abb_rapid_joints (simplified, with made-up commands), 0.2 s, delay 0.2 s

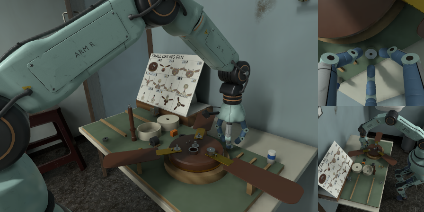R joints 18 47 75 4 50 -32, 552 -187 810, -1 0 -100, 98 20 -1, 35, tips 0 -25 147, 22 13 146, -22 13 146. Torso joints 239. Base. Camera -77 -395 1198, 72 60 -35, 62 -78 -8
MoveAbsJ [17.8,47.1,74.8,3.7,49.9,-31.8], v10, fine, tool0;
g_MoveTo 34.8;
Set_thumb [0.0,-25.5,146.6];
Set_index [21.8,12.7,146.1];
Set_middle [-22.1,12.9,146.5];
Set_torso [238.8];
Set_base [0.0,0.0,0.0];

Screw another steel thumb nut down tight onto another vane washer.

MoveAbsJ [17.7,48.8,74.8,3.8,48.1,-31.8], v40, fine, tool0;
g_MoveTo 35.5;
Set_thumb [0.0,-25.6,146.6];
Set_index [21.8,12.8,146.1];
Set_middle [-22.2,13.2,146.6];
Set_base [0.1,0.2,0.0];
